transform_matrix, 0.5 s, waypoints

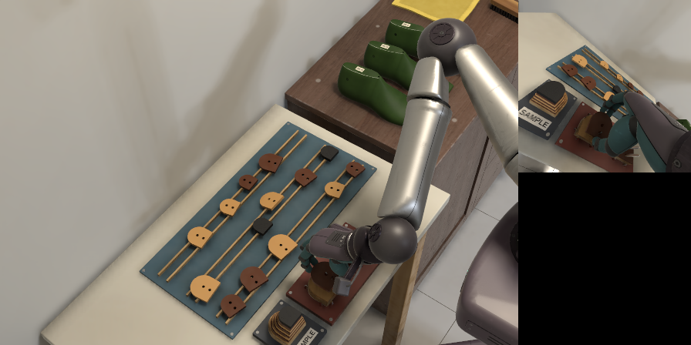R 390 159 68, 2 0 -100, 100 -1 2, 47, tips 15 15 124, 24 78 125, 6 78 125, -10 42 56, -22 41 51. Base. Camera 29 710 1211, 42 -46 -78, -79 -61 -6
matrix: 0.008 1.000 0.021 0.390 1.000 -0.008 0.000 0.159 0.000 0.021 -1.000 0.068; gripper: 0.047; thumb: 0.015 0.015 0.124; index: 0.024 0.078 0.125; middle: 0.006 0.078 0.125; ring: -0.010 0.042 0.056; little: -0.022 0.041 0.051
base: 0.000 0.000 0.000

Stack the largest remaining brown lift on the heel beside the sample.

matrix: 0.008 1.000 0.022 0.390 1.000 -0.008 0.001 0.159 0.001 0.022 -1.000 0.038; gripper: 0.033; thumb: 0.015 0.033 0.121; index: 0.024 0.069 0.124; middle: 0.006 0.069 0.123; little: -0.021 0.041 0.051
